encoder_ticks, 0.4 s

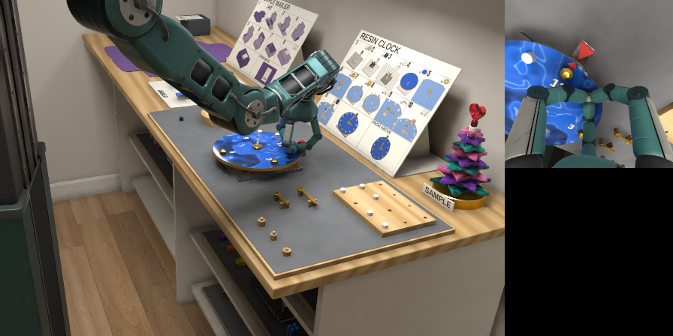R joints -37 42 61 39 -91 108, 466 376 889, 1 1 -100, 40 -91 -1, 7, tips 0 -12 135, 10 6 136, -10 6 136. Torso joints 688. Base. Camera 117 -837 1467, 18 88 -45, 98 -18 4
1630,2527,2741,2494,1008,3275,7,0,-12,135,10,6,136,-10,6,136,688,0,0,2048

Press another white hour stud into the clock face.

1626,2528,2724,2493,1016,3272,0,0,-3,129,-3,-2,125,4,-2,124,687,0,0,2048
